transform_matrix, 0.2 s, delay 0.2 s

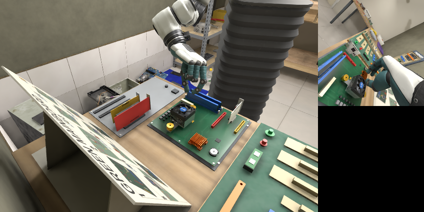R 556 -278 115, 43 5 -90, 42 88 24, 14, tips 15 32 124, 24 61 125, 6 61 125, -10 40 66, -22 39 60. Base. Camera 1060 -275 441, -76 -16 -62, -21 98 1
matrix: -0.802 0.419 0.425 0.556 0.481 0.875 0.046 -0.278 -0.353 0.241 -0.904 0.115; gripper: 0.014; thumb: 0.015 0.032 0.124; index: 0.024 0.061 0.125; middle: 0.006 0.061 0.125; ring: -0.010 0.040 0.066; little: -0.022 0.039 0.060
base: 0.000 0.000 0.000

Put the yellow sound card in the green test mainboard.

matrix: -0.803 0.419 0.424 0.556 0.481 0.876 0.045 -0.278 -0.353 0.241 -0.904 0.114; thumb: 0.015 0.033 0.124; ring: -0.010 0.040 0.065; little: -0.021 0.039 0.060
base: 0.015 -0.098 0.000
